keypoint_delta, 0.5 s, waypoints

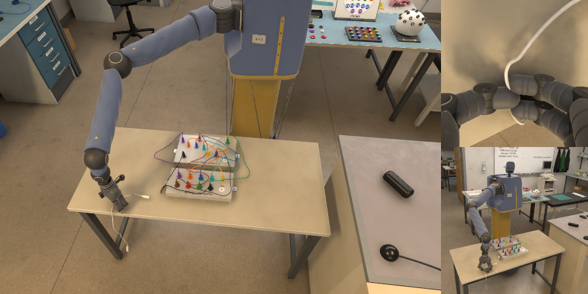R -496 1246 689, 0 100 0, 75 0 -66, 0, tips 0 -6 155, 15 2 157, -15 6 157. Base. Camera 1249, 0 77 64, 100 0 0

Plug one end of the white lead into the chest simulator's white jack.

R500500500t500518487i500487491m500484491 B500500500
